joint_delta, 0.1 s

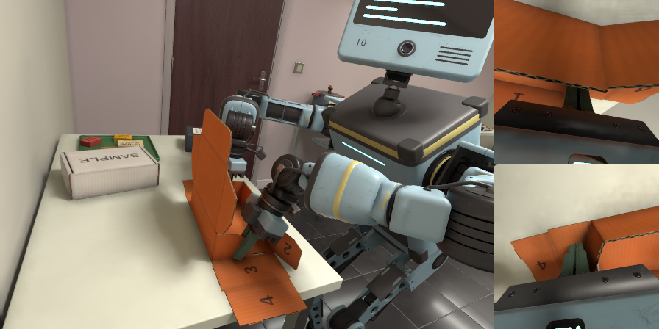R joints 126 32 -92 100 -91 88 -112, 531 -129 843, 6 0 -100, 0 100 0, 2. L joints 133 32 -104 107 69 -72 79, 583 124 838, 45 -1 -90, 1 100 0, 3. Torso joints 305. Base. Camera 818 566 1253, -41 -83 -38, -91 38 16

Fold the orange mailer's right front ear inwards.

R496436503444497501508504 L491498494494501506494501
